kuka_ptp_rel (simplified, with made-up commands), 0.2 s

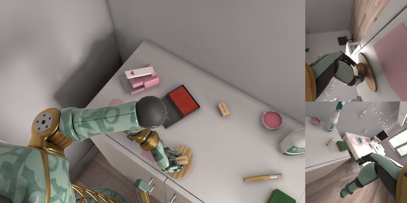R joints 139 2 62 99 98 62 -88, 402 29 229, 0 0 -100, 100 0 0, 81, tips 13 -10 103, 18 89 104, 3 90 105. L joints 106 14 -20 129 -45 85 -67, 367 236 25, 70 27 -66, -36 93 0, 15, tips 12 -21 104, 13 -58 105, 6 -38 53. Torso joints 672. Camera 378 7 922, -13 42 -90, 98 19 -6

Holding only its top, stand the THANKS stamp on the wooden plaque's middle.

R: PTP_REL {A1 0.04, A2 0.02, A3 0.01, A4 0.07, A5 -0.01, A6 0.00, A7 0.05}
L: PTP_REL {A1 0.00, A2 0.00, A3 0.00, A4 0.05, A5 0.01, A6 0.05, A7 -0.05}
L: GRIP(31.1)
L: SET_thumb({thumb_x 0.9, thumb_y 10.6, thumb_z 0.5})
L: SET_index({index_x 0.0, index_y -10.3, index_z 0.5})
L: SET_middle({middle_x 0.0, middle_y 0.6, middle_z 4.7})
